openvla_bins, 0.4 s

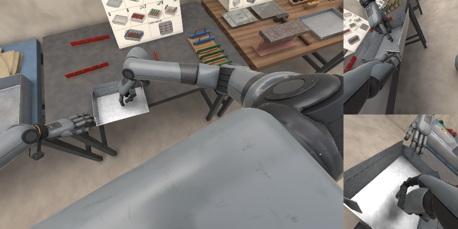R -190 -84 740, 16 35 92, -91 41 0, 0, tips 36 77 94, 29 109 121, 6 40 65, -13 37 60. L -425 99 664, -5 49 87, -60 68 -42, 28, tips 58 -103 74, 33 -143 93, 6 -153 101, -22 -144 97. Base. Camera 1459, 0 -42 -91

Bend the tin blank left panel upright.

128 128 128 128 128 128 0 128 128 128 128 129 128 128 128 128 128 128 128 123 112 133 130 145 159 81 128 128 128 128 127 128 128 128 128 128 128 128 128 128 128
